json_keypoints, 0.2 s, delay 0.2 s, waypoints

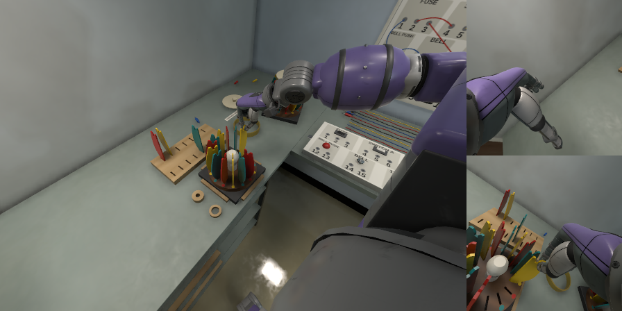R 427 -371 182, 11 1 -99, 99 11 11, 0, tips 16 40 123, 17 52 125, 7 45 63, -10 43 56. L 448 271 412, 0 0 -100, -100 0 0, 96, tips 15 12 123, 21 -106 124, 4 -106 125, -13 -107 122. Base. Head -41 49. Camera 113 -50 558, 49 -42 -76, -65 -76 0
{"right": {"points": [414.4, -372.4, 301.3, 417.3, -372.0, 180.9, 437.1, -369.8, 183.0], "thumb": [15.6, 39.8, 123.5], "index": [17.2, 52.5, 125.1], "middle": [6.6, 44.7, 63.0], "ring": [-9.9, 43.5, 55.5]}, "left": {"points": [447.7, 270.8, 531.7, 389.8, 270.8, 411.6, 505.8, 270.6, 411.7], "thumb": [15.1, 12.0, 123.1], "index": [21.1, -105.7, 124.2], "middle": [4.0, -106.2, 125.3], "ring": [-12.5, -106.9, 121.5]}, "base": [0.0, 0.0, 0.000], "head": [-0.711, 0.863]}

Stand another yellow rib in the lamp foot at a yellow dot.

{"right": {"points": [414.1, -372.9, 291.7, 416.7, -372.5, 171.3, 436.8, -370.3, 173.5], "thumb": [20.6, 61.8, 113.5], "index": [21.2, 30.5, 114.1], "middle": [6.6, 44.7, 62.8], "ring": [-9.9, 42.5, 56.4]}, "left": {"points": [448.2, 270.5, 531.5, 390.1, 270.6, 411.5, 506.1, 270.6, 411.5]}, "base": [0.1, -0.2, 0.000]}
